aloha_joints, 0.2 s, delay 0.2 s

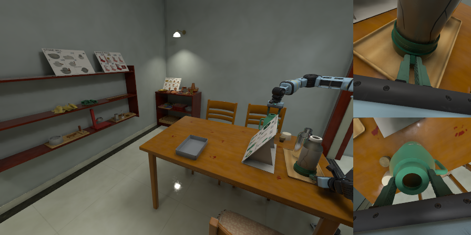R joints 106 55 -110 83 -85 74 -27, 510 -402 968, 1 1 -100, 80 -60 0, 64. L joints 38 21 -30 57 -83 70 -98, 479 131 774, 4 -88 -47, -100 -5 0, 11. Torso joints 503. Base. Camera 1183 913 1413, 13 -93 -36, -99 -13 -1
[0.663, 0.369, -0.527, 0.992, -1.447, 1.228, -1.702, 0.10, 1.852, 0.967, -1.918, 1.452, -1.484, 1.293, -0.466, 0.59, 0.503, 0.000, 0.000, 0.000]

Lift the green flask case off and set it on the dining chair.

[0.663, 0.369, -0.526, 0.992, -1.447, 1.228, -1.703, 0.00, 1.846, 0.965, -1.918, 1.448, -1.485, 1.289, -0.466, 0.79, 0.503, 0.000, 0.000, 0.000]
